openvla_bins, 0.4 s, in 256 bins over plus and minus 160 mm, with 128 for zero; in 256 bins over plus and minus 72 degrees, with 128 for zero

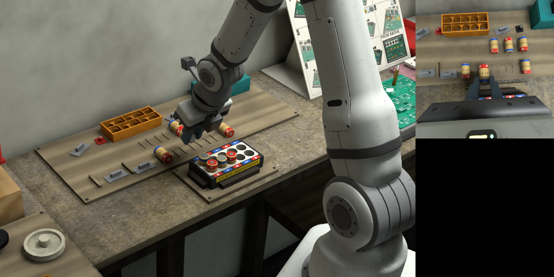R -35 -7 1406, -26 55 79, 78 -36 51, 21. Camera 848, 5 -83 -56

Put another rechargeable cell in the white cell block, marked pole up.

149 116 110 95 146 101 26
